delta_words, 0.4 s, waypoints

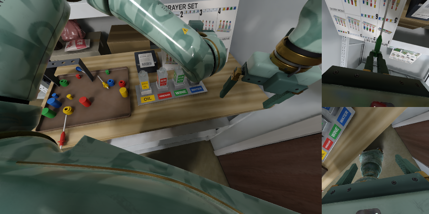R 243 256 177, 0 100 -1, 95 0 -31, 110. L 91 187 403, 3 19 98, -100 0 3, 12. Base. Head 18 60. Camera 457, 0 87 50, 100 0 0

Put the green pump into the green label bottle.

R right 0 L right 4 down 61 near 4 tipaway 0 close 12 B500500500
